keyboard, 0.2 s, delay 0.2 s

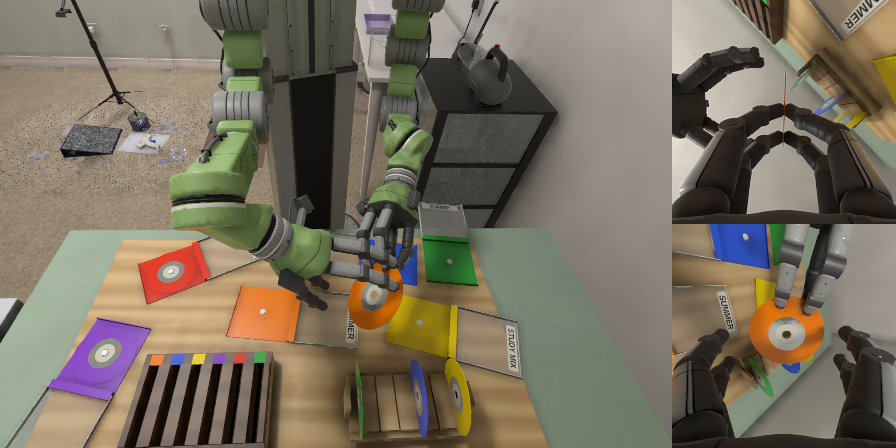R 44 461 286, 70 71 3, 71 -69 -14, 123, tips 19 -69 147, 18 69 147, -18 69 147, -18 -69 147. L 91 475 334, -26 30 -92, 71 70 3, 0, tips 18 6 146, 18 -6 146, -18 -6 146, -18 6 146. Base. Camera 662, 3 75 67, 100 -4 0

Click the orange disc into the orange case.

R> x1 L> middle 0 -1 -1
